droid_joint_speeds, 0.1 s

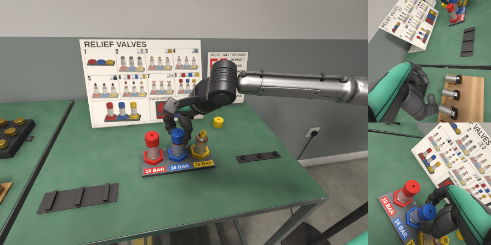R joints 112 66 -104 125 67 -60 50, 485 -170 99, -2 0 -100, 96 29 -2, 40, tips 14 19 124, 24 75 125, 6 75 125, -10 41 61, -21 40 56. L joints 115 74 -101 86 123 -71 -52, 521 361 152, 0 0 -100, -51 86 0, 13, tips 17 -27 107, 17 -67 108, 6 -43 74, -10 -41 66, -22 -40 59. Torso joints 224. Base. Head -22 31. Camera 148 -34 435, 71 -32 -63, -37 -93 5

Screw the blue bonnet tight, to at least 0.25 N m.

[-0.18, 0.05, 0.17, -0.48, 1.46, 0.41, -2.67, 0.58, 0.000, 0.000, 0.000, 0.000, 0.000, 0.000, 0.000, 0.000, 0.000, 0.001, -0.001, 0.014, 0.000, 0.000, 0.000, 0.00, 0.01, 0.00, 0.01, 0.00, 0.00, 0.00, 0.86, 0.000, 0.000, 0.000, 0.000, 0.000, 0.000, 0.000, 0.000, 0.000, 0.000, 0.000, 0.000, 0.000, 0.000, 0.000, 0.000, 0.000, 0.000, 0.00, 0.00, 0.00]
